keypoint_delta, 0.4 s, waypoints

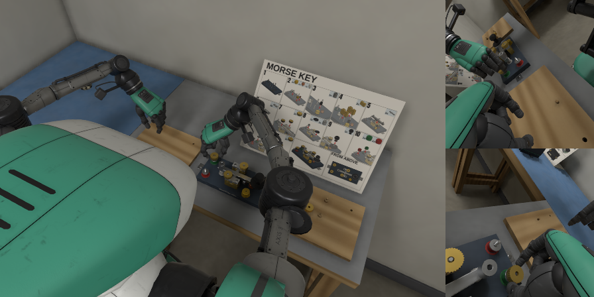R -22 797 642, 0 100 0, -100 0 -9, 14, tips 15 27 124, 15 67 125, 7 45 69, -10 42 61, -22 41 56. L -223 756 721, -1 100 0, -87 0 50, 15, tips 15 -25 124, 15 -68 126, 6 -43 74, -10 -40 66, -21 -39 59. Base. Camera 849, 0 77 64, 100 -1 0

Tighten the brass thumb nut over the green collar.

R500500500494499500506500501t484505500i516494500m500500500l500500500 L500500500504500498496500502t500500500i500500500m500500500r500500499l500500500 B500500500
